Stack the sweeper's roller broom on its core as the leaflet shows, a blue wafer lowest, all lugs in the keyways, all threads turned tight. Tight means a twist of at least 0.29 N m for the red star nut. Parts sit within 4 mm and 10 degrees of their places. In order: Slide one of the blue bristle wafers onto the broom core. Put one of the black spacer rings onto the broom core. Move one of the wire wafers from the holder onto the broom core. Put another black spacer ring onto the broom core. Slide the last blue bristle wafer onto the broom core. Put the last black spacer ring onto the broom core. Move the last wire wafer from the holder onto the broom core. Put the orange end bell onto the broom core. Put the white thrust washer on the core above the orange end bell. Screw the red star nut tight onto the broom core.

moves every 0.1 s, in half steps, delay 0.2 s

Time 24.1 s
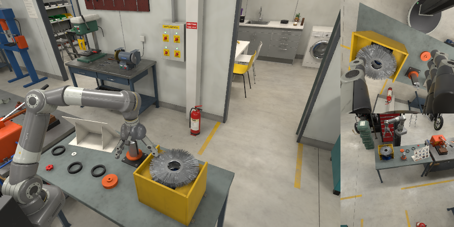C533 R450675437500600500401500517152t500408676i530590678m500590678r470590678e352610452

hold
R500494500
R500480500e500482500
R500466500e500464500
R500460500e500458500
R500464500e499462502
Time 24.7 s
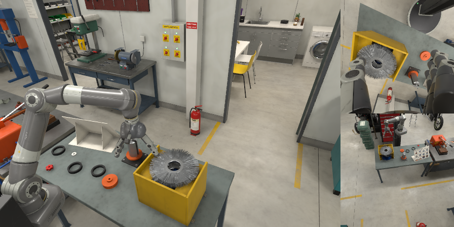C533 R450671437500600500401500517152t500408676i530590678m500590678r470590678e352606451

R500476500e499472502
hold
hold
hold
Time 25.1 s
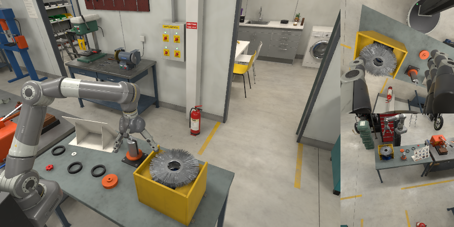C533 R450666437500600500401500517152t500408676i530590678m500590678r470590678e352600452

hold
hold
R500498500500458500500t500506500i500494500m500494500r500494500
R500498500500416500500t500512500i500488500m500488500r500488500
R499498497500402500500i500489500m500489500r500489500
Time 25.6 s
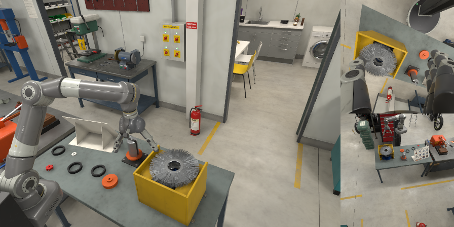C533 R450666437500600500401500512152t500408676i530590678m500590678r470590678e352599449

R499498497500402500500t500509499i500490499m500490499r500490499
R499500502500402500500t500508499i500490499m500490499r500490499
R501500503500402500500t500507500i500489500m500489500r500489500
R500498500500404500500t500507500i500488500m500488500r500488500
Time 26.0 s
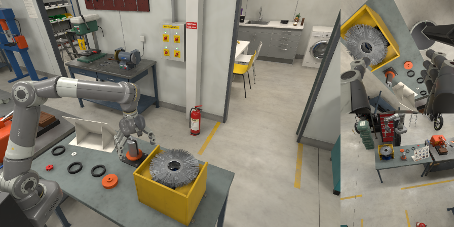C533 R450666437500600500420500441131t500421676i530575678m500575678r470575678e351593438

R501498498500404500500t500507500i500487500m500487500r500488500
R500500500500402500500t500507500i500488500m500488500r500488500
R500500500500404500500t500508499i500488500m500488500r500488500
R498500499500404500500t500509499i500488500m500488500r500488500
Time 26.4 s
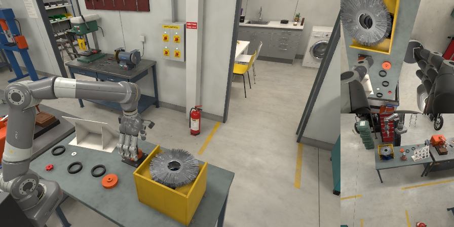C533 R450666437500600499483499401108t500429676i530560678m500560678r470561678e352591431

R498500499502402501500t500510500i500488500m500488500r500488500
R500498500502402501500t500511500i500488500m500488500r500488500
R500498500500404500500t500511500i500488500m500488500r500488500
R500500500500404500500t500511500i500488500m500488500r500488500
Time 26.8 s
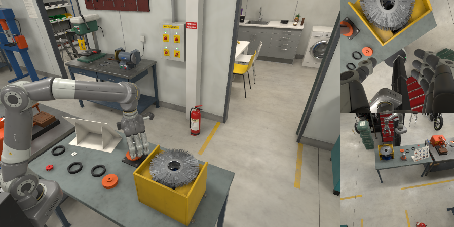C533 R450666437500600500556500417085t500438676i530546678m500546678r470547678e352590426

R500500500500402500500t500511500i500488500m500488500r500488500
R500500500500402500500t500512500i500488500m500488500r500488500
R500500500500410500500t500512500i500495500m500495500r500495500
R500500500500446500500t500512500i500496500m500496500r500495500
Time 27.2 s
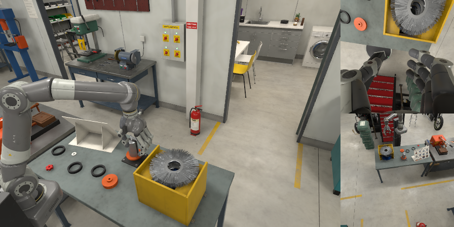C533 R450666437500600500598500479058t500451676i530532678m500532678r470533678e352589423

R500500500500482500500t500512500i500498500m500498500
Rt500512500
Rt500503499i500497499m500497499r500498499
Rt500510497i500494498m500494498r500494498
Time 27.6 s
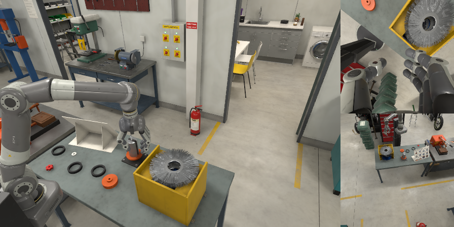C533 R450666437500600500599500514039t500464676i530527678m500527678r470527678e352589422

Rt500503499i500499500m500499500r500499500
R497500505500498500500t500510497i500497499m500497499r500496499
R497500514498492499500t500500501i500503501m500503501r500503501
R498502526496484498500t500504500i500499500m500499500r500499500
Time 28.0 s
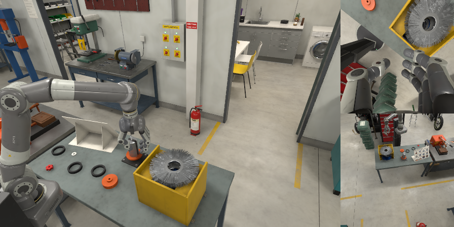C533 R450666437500600500599500514028t500472674i530523677m500523677r470523677e352589422

R496504540496476498500t500497502i500503501m500503501r500503501
R493504555495468497500
R491504564493462496500
R487506576490454497500
